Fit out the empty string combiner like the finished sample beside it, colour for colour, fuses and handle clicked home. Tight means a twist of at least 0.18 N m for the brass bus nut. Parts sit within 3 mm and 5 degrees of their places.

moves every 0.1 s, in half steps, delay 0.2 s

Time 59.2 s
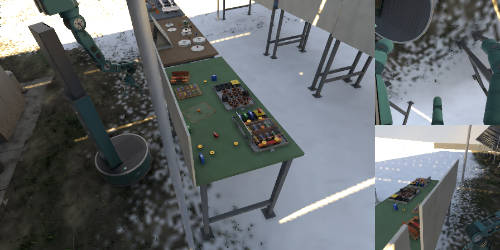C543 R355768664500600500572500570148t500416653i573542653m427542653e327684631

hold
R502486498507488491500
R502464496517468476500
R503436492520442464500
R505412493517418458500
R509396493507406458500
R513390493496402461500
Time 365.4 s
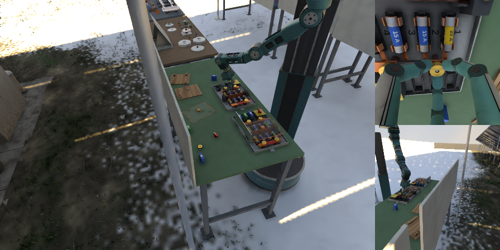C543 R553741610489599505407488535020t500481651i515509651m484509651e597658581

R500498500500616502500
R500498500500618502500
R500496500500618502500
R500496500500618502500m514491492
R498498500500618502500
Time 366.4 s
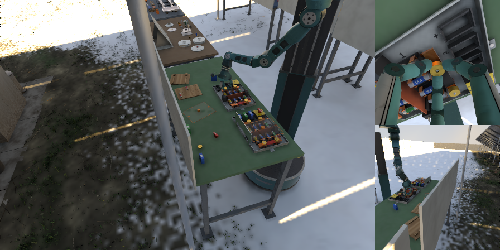C543 R553741610510599508577487563019t500481651i515509652m484509651e614672577

R500496500504616502500
R500496500504600502500
R500496500502558502500m513491492
R500496500502520500500m513491492
Rm513491492
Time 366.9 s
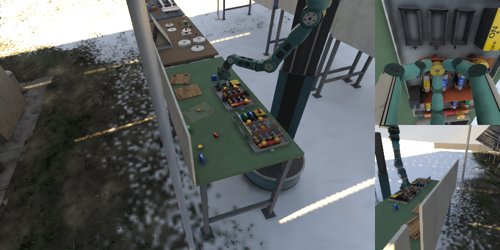C543 R553741610512599496594488469019t500481651i516509652m485509651e618677571

R498496500m513491492
Rm513491492
Rm513491492
R500494500500494500500t500507497i491495496m508495496
R500488500500478500500t500501499i498499499m501499499
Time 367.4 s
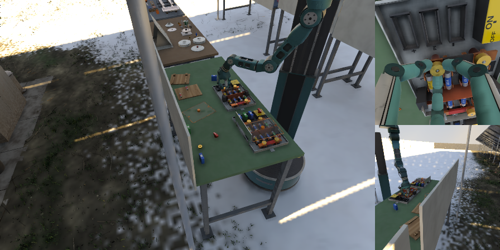C543 R553741610511599495591488461019t500481651i516509652m484509651e619677570

R500486500500454498500t500499500i501500500m499500500
R500488498500420498500t500499500i501501500m499501500
R502498496500394498500t500498500i502501500m498501500
R502502498500380500500t500496500i504503500m496502500
R500502500500378500500t500495500i505503500m495503500
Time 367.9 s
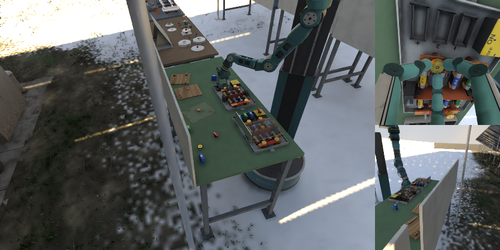C543 R553739609513599501599487502022t500480651i517510652m483510651e618676572

R500502500498378500500t500496501m495503501
R502500500498380500500t500497501i503502500
R502500500500380500500
R502500500500380500500
R502500500500378498500t500499500
